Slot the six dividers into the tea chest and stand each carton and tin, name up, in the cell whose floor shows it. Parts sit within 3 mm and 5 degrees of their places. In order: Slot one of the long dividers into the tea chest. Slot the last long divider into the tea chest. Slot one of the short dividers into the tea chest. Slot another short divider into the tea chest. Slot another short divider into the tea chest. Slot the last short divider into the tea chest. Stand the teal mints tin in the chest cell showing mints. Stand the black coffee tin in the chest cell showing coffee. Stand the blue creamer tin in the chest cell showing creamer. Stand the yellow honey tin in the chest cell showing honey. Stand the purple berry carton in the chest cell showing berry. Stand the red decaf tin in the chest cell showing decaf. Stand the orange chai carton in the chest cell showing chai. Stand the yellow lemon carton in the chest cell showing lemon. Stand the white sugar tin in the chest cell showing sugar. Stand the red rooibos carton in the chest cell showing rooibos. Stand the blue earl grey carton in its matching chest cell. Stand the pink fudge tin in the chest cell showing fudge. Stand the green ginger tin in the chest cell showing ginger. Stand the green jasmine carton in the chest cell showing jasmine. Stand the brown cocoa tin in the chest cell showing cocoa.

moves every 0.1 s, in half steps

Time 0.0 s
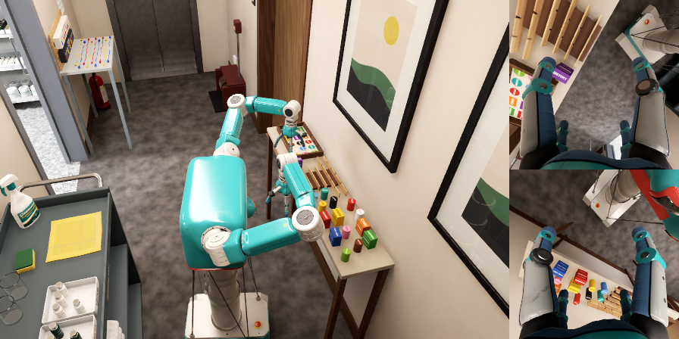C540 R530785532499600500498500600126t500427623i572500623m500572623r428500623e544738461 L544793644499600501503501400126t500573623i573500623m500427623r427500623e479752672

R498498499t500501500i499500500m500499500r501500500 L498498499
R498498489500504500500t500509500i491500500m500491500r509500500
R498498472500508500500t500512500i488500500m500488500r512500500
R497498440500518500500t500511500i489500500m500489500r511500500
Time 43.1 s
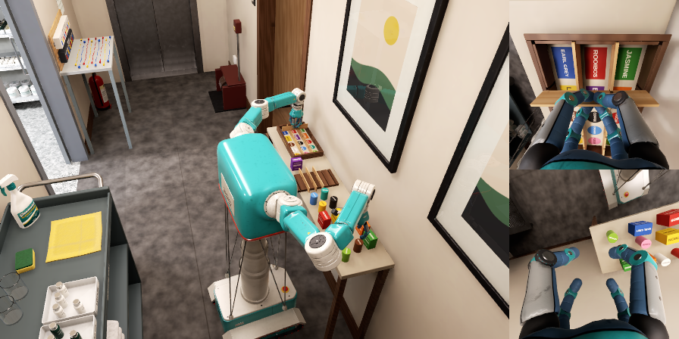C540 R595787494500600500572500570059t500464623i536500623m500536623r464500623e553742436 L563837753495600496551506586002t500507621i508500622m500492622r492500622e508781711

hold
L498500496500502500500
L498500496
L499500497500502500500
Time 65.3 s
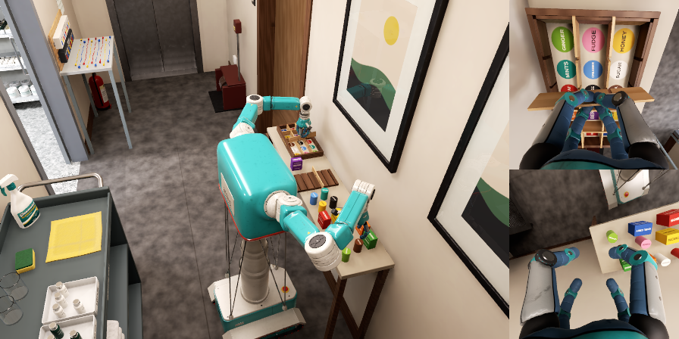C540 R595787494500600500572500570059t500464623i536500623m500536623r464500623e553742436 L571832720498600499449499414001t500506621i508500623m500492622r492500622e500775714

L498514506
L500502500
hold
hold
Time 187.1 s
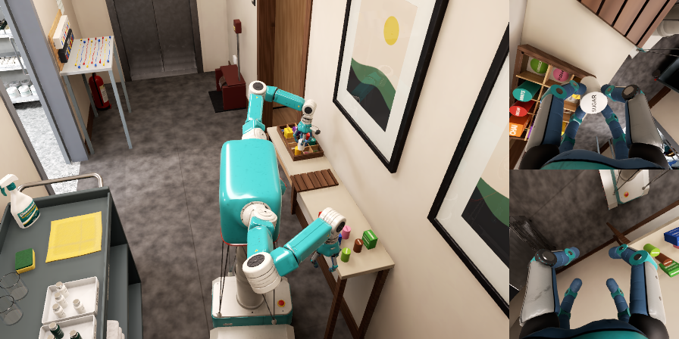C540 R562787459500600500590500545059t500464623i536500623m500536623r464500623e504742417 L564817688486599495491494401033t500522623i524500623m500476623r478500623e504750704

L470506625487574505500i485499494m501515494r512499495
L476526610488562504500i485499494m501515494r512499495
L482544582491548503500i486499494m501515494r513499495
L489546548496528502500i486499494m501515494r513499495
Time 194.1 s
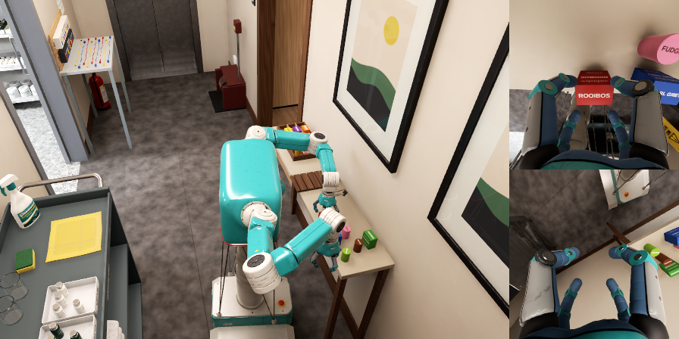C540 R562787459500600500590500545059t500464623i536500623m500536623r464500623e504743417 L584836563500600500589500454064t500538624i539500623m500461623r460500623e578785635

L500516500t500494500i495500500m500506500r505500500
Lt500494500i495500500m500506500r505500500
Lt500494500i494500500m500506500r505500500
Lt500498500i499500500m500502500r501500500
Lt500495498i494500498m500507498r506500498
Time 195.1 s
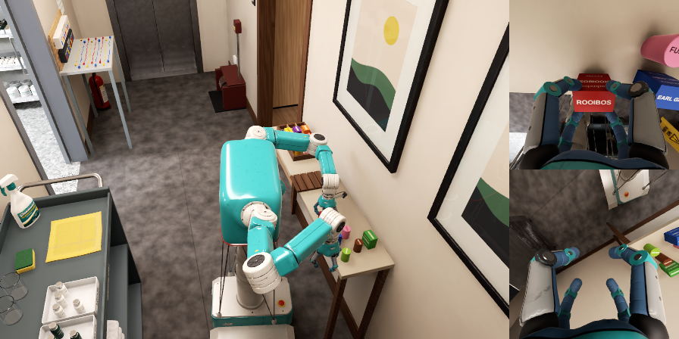C540 R562787459500600500590500545059t500464623i536500623m500536623r464500623e504743417 L584837563500600500589500453050t500531623i533500623m500467623r466500623e578786635

L500460500
L500426500
L497398508
L494400537
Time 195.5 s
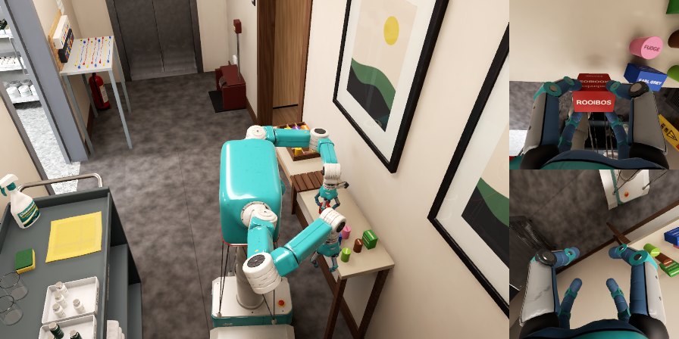C540 R562787459500600500590500545059t500464623i536500623m500536623r464500623e504743417 L584820565500600500589500454050t500531623i532500623m500467623r466500623e579778635

L490418571500502500500e493434570
L489452601e481454599
L485482621e466486617
L484496627
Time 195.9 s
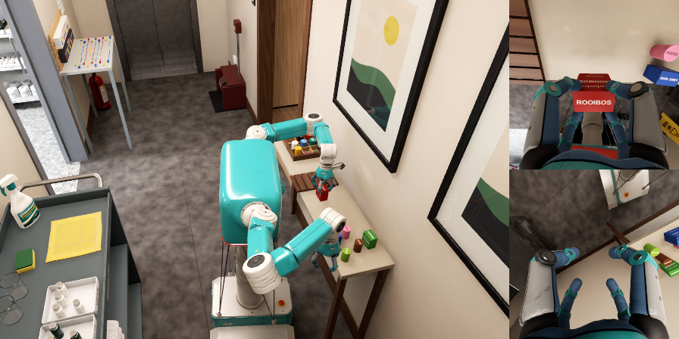C540 R563787459500600500590500545059t500464623i536500623m500536623r464500623e504743417 L581812588500600499588500453050t500531623i532500623m500467623r466500623e575769656

L485498628
L485500628501502498500
L485498628
L484498627
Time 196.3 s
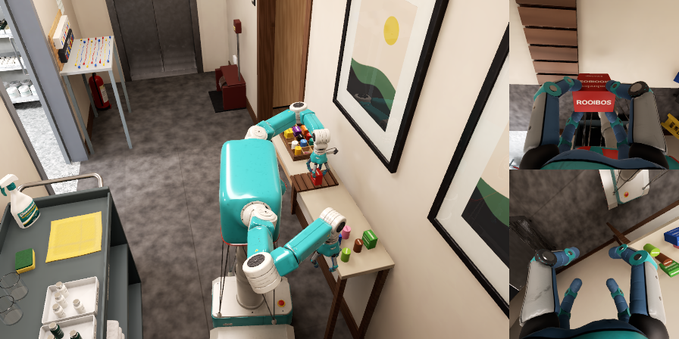C540 R562787459500600500590500545059t500464623i536500623m500536623r464500623e504742417 L578812616501600499588499452050t500531623i532500623m500467623r466500623e559768682

L485498628
L486498626502502501500
L485498628
L485498628
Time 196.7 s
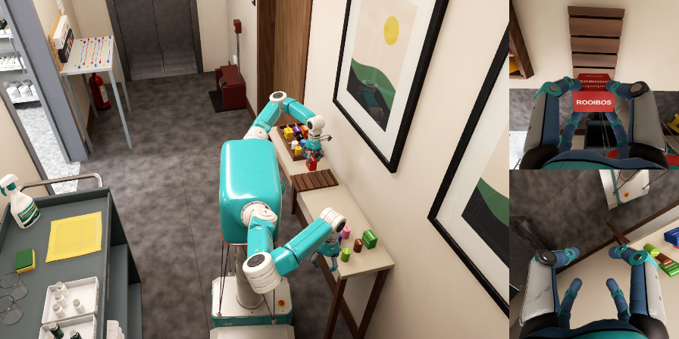C540 R562787459500600500590500545059t500464623i536500623m500536623r464500623e504742417 L574812644500600499587500451050t500531623i532500623m500467623r466500623e533763700

L485498628
L486498626
L486496626503502499500
L485498628
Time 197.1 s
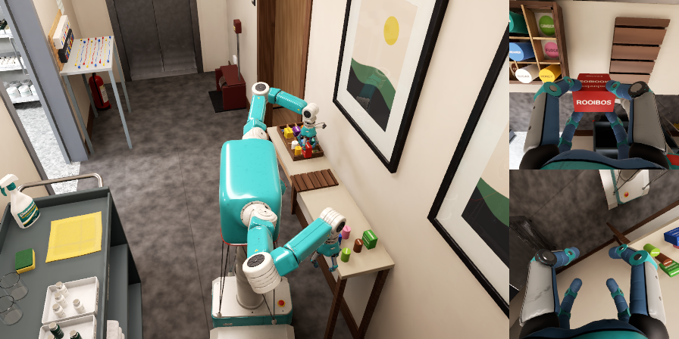C540 R562787459500600500590500545059t500464623i536500623m500536623r464500623e504742417 L571812673500600500587500451050t500531623i532500623m500467623r466500623e509752704

L485498628
L486498626500502500500
L486498626
L485498628
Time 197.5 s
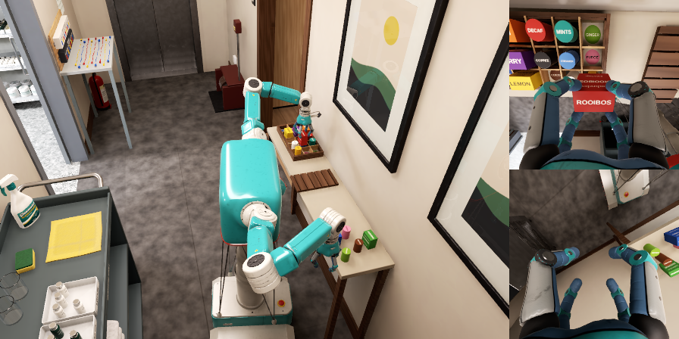C540 R562787459500600500589500545059t500464623i536500623m500536623r464500623e504742417 L568812701500600500587500451050t500531623i532500623m500467623r466500623e498744702

L485498628
L486500626501502498500
L486500626m499513496
L485498628m499513496
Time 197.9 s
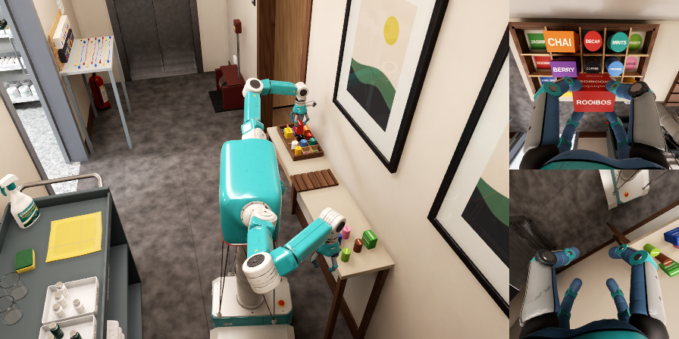C540 R562787459500600500590500545059t500464623i536500623m500536623r464500623e504742417 L564812729500600500587499450050t500531623i532500623m500467623r466500623e498745702

L485500628502502501500m499513496
L486502619m499513496
L489504611m499514496
L491522591m498514496
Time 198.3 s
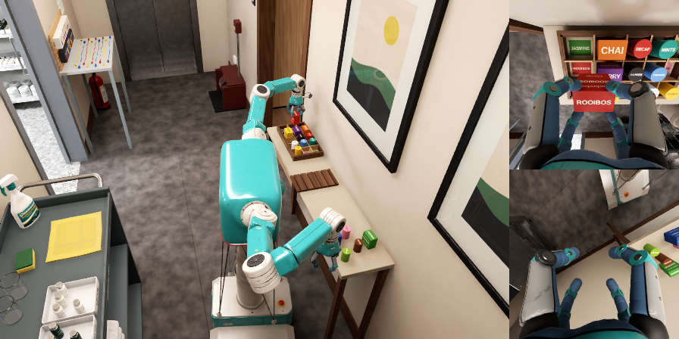C540 R562787459500600500590500545059t500464623i536500623m500536623r464500623e504742417 L561813755500600500586500449050t500531623i532500623m500467623r466500623e507755705

L490554564m498513496
L494560537m498513496
L497544515m498513496
L499522504m498514496
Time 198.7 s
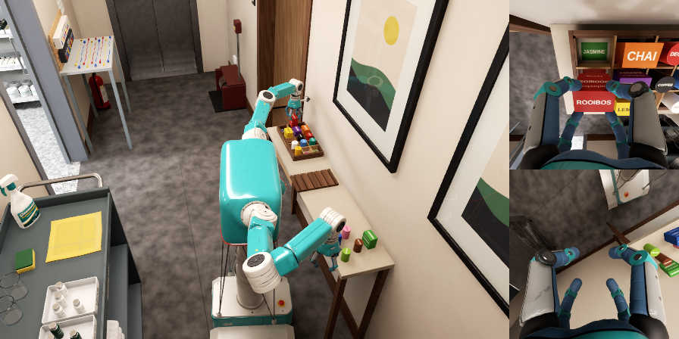C540 R562787459500600500590500545059t500464623i536500623m500536623r464500623e504742417 L560824761500600500586500449050t500531623i532500623m500467623r466500623e515765706

L500506500m498514496
Lm498513496
Lm498513496
Li488500497m498513496
Lm498514496
Lm498514496
Lm498513496
Lm498513496
L498498499m498513496
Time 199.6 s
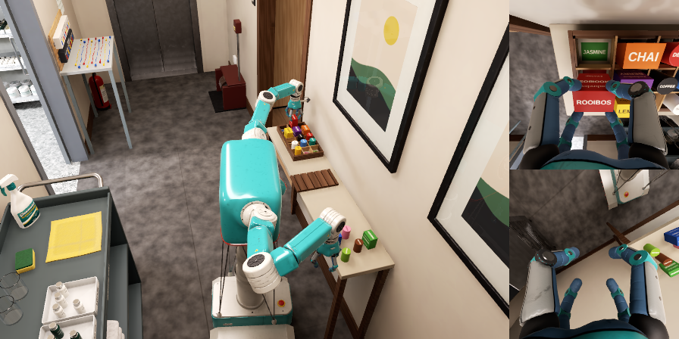C540 R562787459500600500590500545059t500464623i536500623m500536623r464500623e504742417 L561825762500600500586500449050t500531623i533500623m500467623r466500623e515766706

Lm498514496
L500498500498500499500m498514496
L498504499m498513496
L497516498500498500500m498513496e502496501
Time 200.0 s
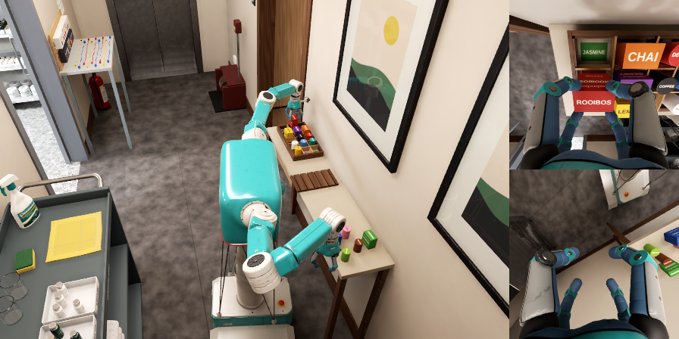C540 R562787459500600500590500545059t500464623i536500623m500536623r464500623e504742417 L561825761500600500586500449050t500531623i533500623m500467623r466500623e515766706

L497528498m498513496e503502502
L498538499500498500500m498514496
L498540499m498514496
L497526501t500491498i489500497m498513496
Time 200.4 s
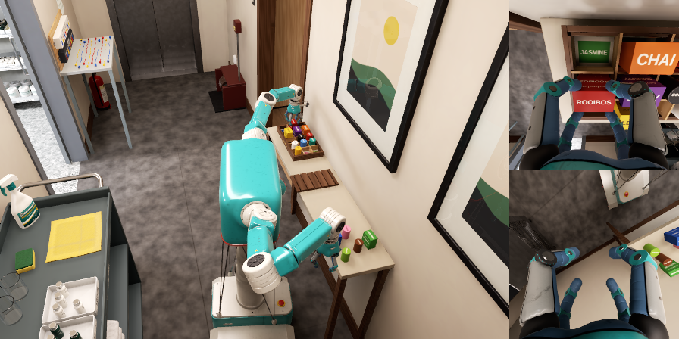C540 R562787459500600500590500545059t500464623i536500623m500536623r464500623e504742417 L560833761500600500587500450050t500531623i533500623m500467623r466500623e515768706

L500512500t500496499i494500499m499506499r506500499
Lt500501500i500500501m500499500r499500500
L498500499t500501500i501500500m500498500r498500500
Lt500502500i502500500m500497500r497500500
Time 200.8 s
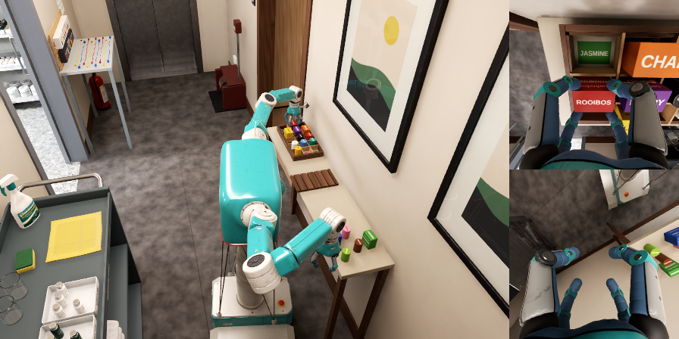C540 R562787459500600500590500545059t500464623i536500623m500536623r464500623e504742417 L560835761500600500587500450054t500533623i534500624m500465623r464500623e516769706

Lt500503500i503500499m500497500r496500500
Lt500503500i503500500m500497500
Lt500503500i503500500
Lr501500500
Li501500500r501500500
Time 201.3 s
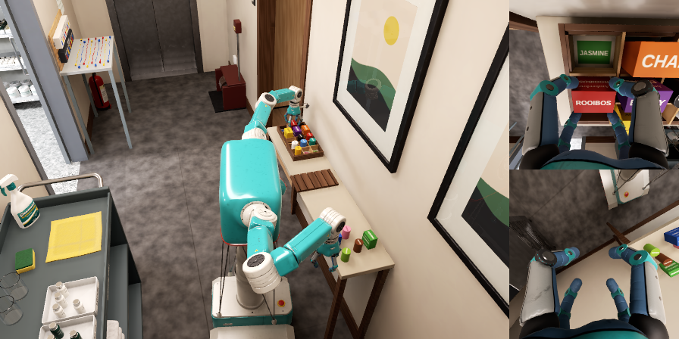C540 R562787459500600500590500545059t500464623i536500623m500536623r464500623e504742417 L560835761500600500587500450062t500538623i538500623m500462623r462500623e515769706

Lt500501500
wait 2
L500482493
L502468479
L508466450
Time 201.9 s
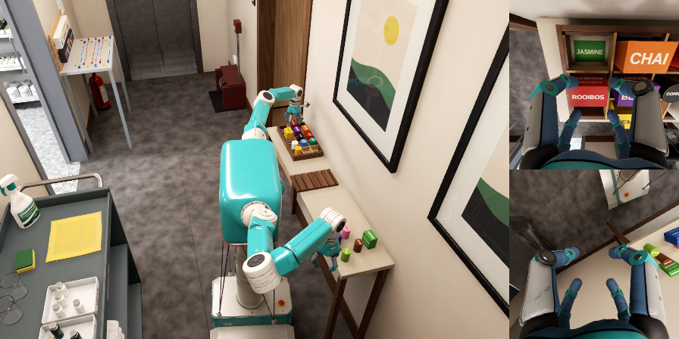C540 R562787459500600500590500545059t500464623i536500623m500536623r464500623e504742417 L561831758500600500587500450062t500538623i538500623m500462623r462500623e513765706

L511472420499502497500t500502500i502500500m500498500r499500500
L513480395t500504500i504500500m500496500r496500500
L515490379499502497500t500504500
L518496371499502497500
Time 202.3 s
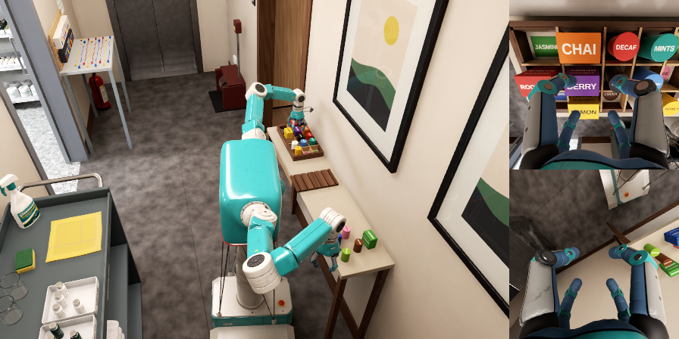C540 R562787459500600500590500545059t500464623i536500623m500536623r464500623e504742417 L564828734502600501586499449069t500541623i541500623m500459623r459500623e503752705

L516498370499502497500
L516498370
L516498370498502499500
L518498371498502496500
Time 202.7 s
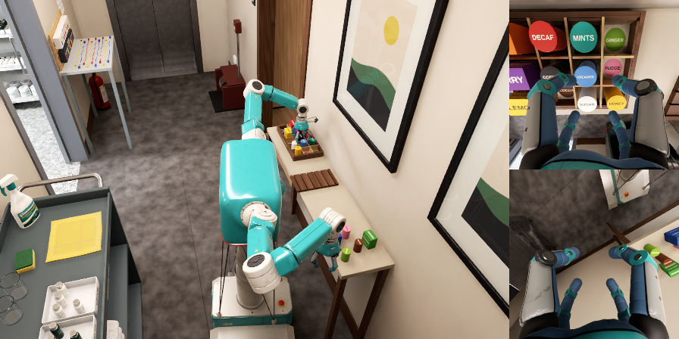C540 R562787459500600500590500545059t500464623i536500623m500536623r464500623e504742417 L568829706503600501585498448070t500542623i542500623m500458623r458500623e499748703

L516498373498502496500
L516496373499502497500
L516496373499502497500
L516498373499502497500
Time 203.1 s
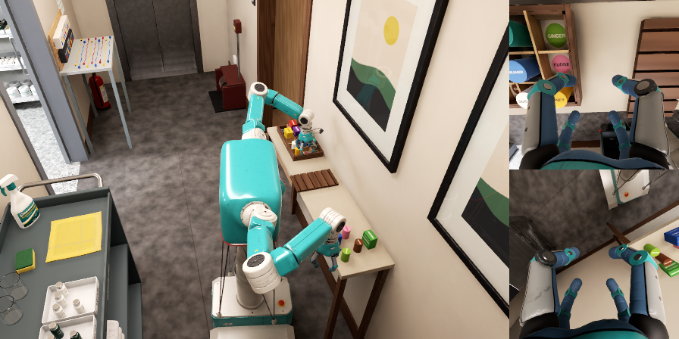C540 R562787459500600500590500545059t500464623i536500623m500536623r464500623e504742417 L572828678506600501584495446070t500542623i542500623m500458623r458500623e504752705

L516498373
L517498376499502497500e583560496
L517498376
L516496373499502497500
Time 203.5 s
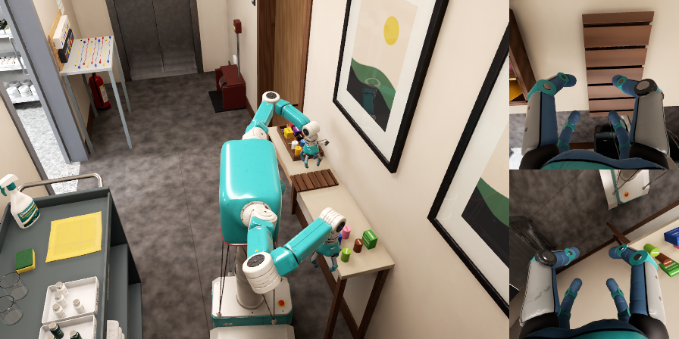C540 R562787459500600500590500545059t500464623i536500623m500536623r464500623e504742417 L576829650508600501583494445070t500542623i542500623m500458623r458500623e522765704

L516498373
L516498373
L516498373501502498500
L516496373499502497500
